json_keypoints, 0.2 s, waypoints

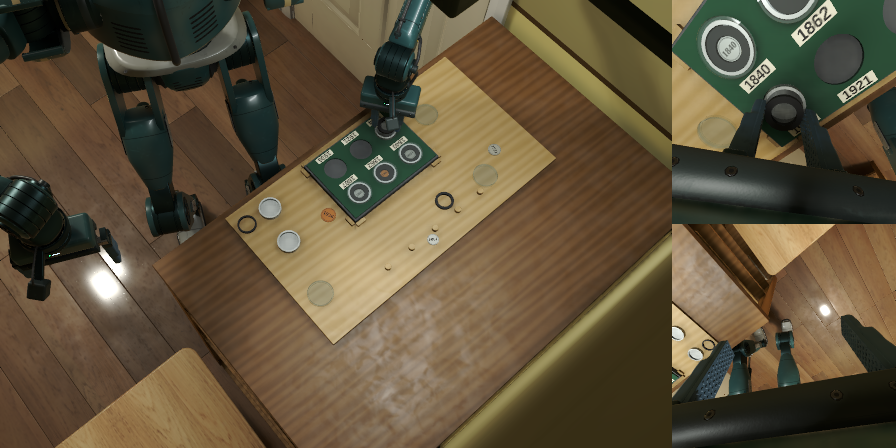R 509 -219 1095, 0 0 -100, 0 -100 0, 110. L 262 381 858, 1 0 -100, -50 -87 -1, 37. Base. Camera 981 52 2141, -38 12 -92, 27 96 1
{"right": {"points": [509.3, -219.1, 1214.6, 509.4, -154.1, 1094.6, 509.4, -284.1, 1094.5]}, "left": {"points": [261.8, 380.0, 978.0, 248.2, 355.9, 857.8, 276.7, 405.2, 858.2]}, "base": [0.0, 0.0, 0.000]}

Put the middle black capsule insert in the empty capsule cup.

{"right": {"points": [509.5, -218.9, 1214.6, 509.7, -153.9, 1094.6, 509.6, -283.9, 1094.6]}, "left": {"points": [248.7, 387.5, 965.7, 249.2, 357.7, 846.6, 275.2, 402.9, 846.8]}, "base": [0.4, 0.4, -0.001]}
